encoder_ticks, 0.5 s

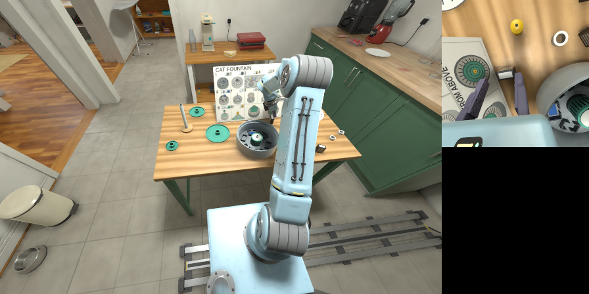R joints 16 43 7 87 -55 64 -89, 614 -202 944, -5 -42 -90, -99 11 1, 48. Torso joints 511. Base. Camera 14 175 1490, 60 -7 -80, -12 -99 0
2234,2534,2127,3040,1422,2778,1035,48,511,0,0,2048

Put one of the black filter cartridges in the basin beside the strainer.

2232,2544,2124,3045,1419,2760,1053,48,511,0,0,2048
